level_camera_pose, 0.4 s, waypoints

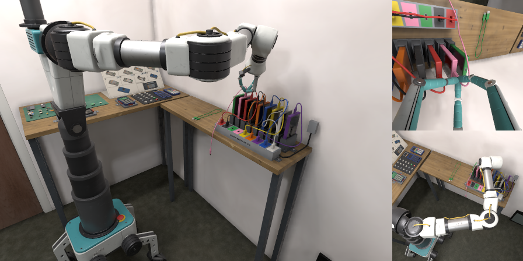R 240 319 1002, -1 82 57, -15 -56 81, 0, tips 0 -4 196, 5 3 201, -2 2 200. Base. Camera 1358, 0 47 88, 100 0 0
R560580501499582557485444581000t500500500i500500500m500500500 B500500500

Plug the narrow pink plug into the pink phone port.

R560581501499583556485444582009t500502499i487493492m509494493 B499500500
